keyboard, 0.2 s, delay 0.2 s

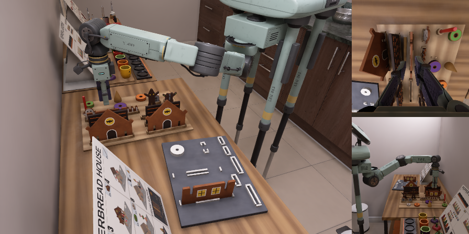R -246 485 775, 1 100 0, -33 0 95, 21. Base. Camera 618, 2 59 81, 100 -3 0

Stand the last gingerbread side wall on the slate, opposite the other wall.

> f2
